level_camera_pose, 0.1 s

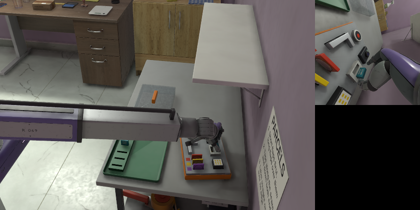R 251 920 973, 49 87 2, -3 -1 100, 30, tips 15 13 122, 15 81 123, 7 34 82, -8 31 76, -18 31 66. Base. Camera 997, 0 59 80, 100 0 0
R563730493549587502497499600030t500500500i500500500m500500500r500500500l500500500 B500500500

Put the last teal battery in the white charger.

R559726494549587497507500600030t500501500m499501503r500501502l500501504
